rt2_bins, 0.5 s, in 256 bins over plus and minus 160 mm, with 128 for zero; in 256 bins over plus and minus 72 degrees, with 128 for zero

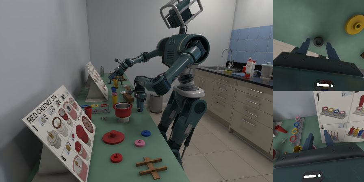R 533 -242 205, 81 13 -57, 14 -99 -1, 36. L 333 34 24, 0 -1 -100, 19 -98 1, 56. Base. Camera 557 1110 463, -18 -95 -27, -98 18 0

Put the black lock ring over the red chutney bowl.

0 128 128 128 128 128 128 172 128 128 124 128 128 128 126 128 128 128
